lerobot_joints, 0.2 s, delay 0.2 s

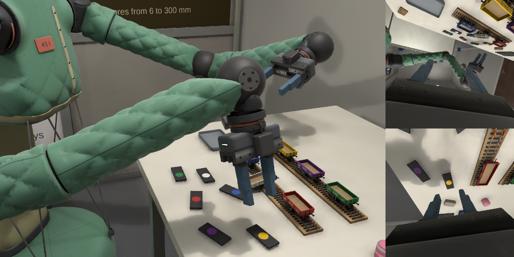R joints 57 51 -45 99 -129 105 -107, 853 -442 89, 26 -23 -94, 67 74 0, 45. L joints 66 16 -49 71 123 -95 110, 841 -77 183, -56 -74 -37, 80 -60 0, 78. Torso joints 559. Camera 871 -1019 471, -22 88 -41, 97 25 1
{"right_j1.pos": 56.8, "right_j2.pos": 50.8, "right_j3.pos": -44.7, "right_j4.pos": 99.0, "right_j5.pos": -129.4, "right_j6.pos": 104.6, "right_j7.pos": -107.3, "right_grip.pos": 41, "left_j1.pos": 65.8, "left_j2.pos": 15.5, "left_j3.pos": -49.1, "left_j4.pos": 70.7, "left_j5.pos": 123.0, "left_j6.pos": -95.1, "left_j7.pos": 109.7, "left_grip.pos": 71, "t1.pos": 558.5}

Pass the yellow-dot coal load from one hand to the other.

{"right_j1.pos": 56.7, "right_j2.pos": 50.7, "right_j3.pos": -44.8, "right_j4.pos": 98.7, "right_j5.pos": -129.6, "right_j6.pos": 104.3, "right_j7.pos": -107.5, "right_grip.pos": 41, "left_j1.pos": 65.8, "left_j2.pos": 15.5, "left_j3.pos": -49.1, "left_j4.pos": 70.6, "left_j5.pos": 123.0, "left_j6.pos": -95.1, "left_j7.pos": 109.7, "left_grip.pos": 71, "t1.pos": 558.5}
